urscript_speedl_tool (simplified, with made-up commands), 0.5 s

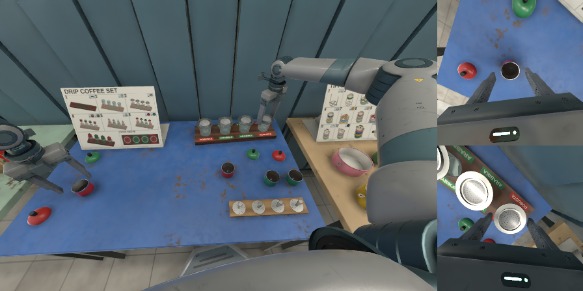R 256 494 625, 0 100 0, 79 0 61, 97. L -553 514 261, 0 100 0, 73 0 68, 82. Base. Head -13 49. Camera 594, 0 75 66, 100 0 0

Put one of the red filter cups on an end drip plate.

right: speedl(in_tool([-0.012, -0.052, -0.069, 0.00, 0.00, 0.00]), a=5)
right: rq_move(61)
left: speedl(in_tool([0.001, 0.001, 0.072, 0.00, 0.00, 0.00]), a=5)
left: rq_move(91)
set_base([0.000, 0.000, 0.000])
set_head([0.00, 0.00])
